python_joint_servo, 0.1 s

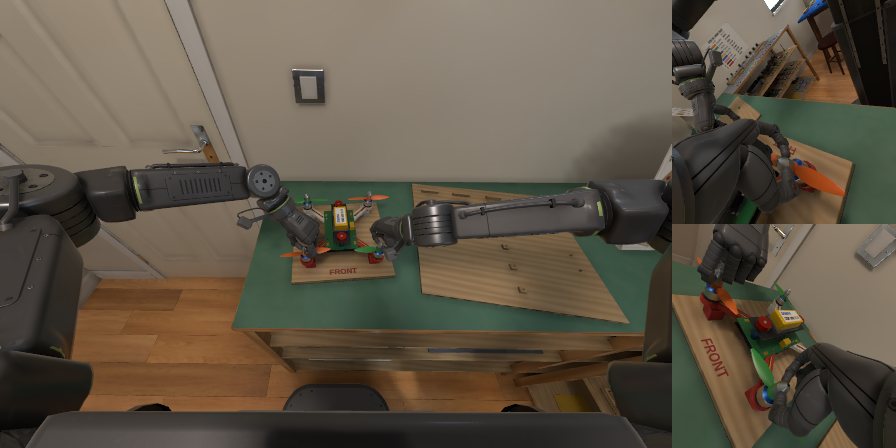R joints 101 48 -121 127 44 -49 72, 455 -114 91, -1 -1 -100, 89 46 -2, 5, tips 15 27 90, 16 50 92, 5 38 53, -8 34 48, -18 35 43. L joints 92 39 -109 99 125 -56 -73, 443 78 90, 1 0 -100, 44 90 1, 4, tips 15 -27 90, 21 -50 92, 5 -38 53, -8 -35 47, -19 -35 43. Torso joints 761. Base. Head 0 50. Camera 132 0 567, 64 0 -77, 0 -100 0
right.servo_j([1.760, 0.845, -2.121, 2.216, 0.766, -0.854, 1.248])
right.gripper.move(0.005)
right.move_thumb(0.015, 0.027, 0.090)
right.move_index(0.016, 0.050, 0.092)
right.move_middle(0.005, 0.038, 0.053)
right.move_ring(-0.008, 0.034, 0.048)
right.move_little(-0.018, 0.035, 0.043)
left.servo_j([1.598, 0.684, -1.897, 1.721, 2.181, -0.973, -1.280])
left.gripper.move(0.004)
left.move_thumb(0.015, -0.027, 0.090)
left.move_index(0.021, -0.050, 0.092)
left.move_middle(0.005, -0.038, 0.053)
left.move_ring(-0.008, -0.035, 0.047)
left.move_little(-0.019, -0.035, 0.043)
torso.move(0.761)
base.move(0.000, 0.000, 0.000)
head.move(0.002, 0.871)

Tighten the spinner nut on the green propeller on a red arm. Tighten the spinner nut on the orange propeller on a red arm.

right.servo_j([1.676, 0.751, -2.034, 2.248, 0.695, -1.233, 1.721])
right.gripper.move(0.000)
right.move_thumb(0.016, 0.032, 0.088)
right.move_index(0.017, 0.044, 0.090)
right.move_ring(-0.009, 0.035, 0.047)
right.move_little(-0.018, 0.035, 0.042)
left.servo_j([1.569, 0.546, -1.866, 1.545, 2.249, -1.275, -1.675])
left.gripper.move(0.000)
left.move_thumb(0.017, -0.032, 0.088)
left.move_index(0.018, -0.044, 0.088)
left.move_ring(-0.008, -0.035, 0.048)
left.move_little(-0.018, -0.035, 0.043)
torso.move(0.763)
